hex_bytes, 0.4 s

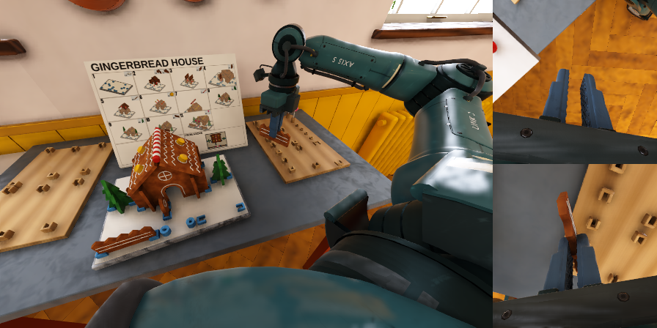R 82 255 414, -2 100 0, 63 1 78, 7. L -500 71 -22, -1 100 0, 79 0 -61, 15. Base. Head -32 43. Camera 363, 0 68 73, 100 0 0

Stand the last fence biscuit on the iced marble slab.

7C449C797817823471ED9800800800800800800DDE800800800800800
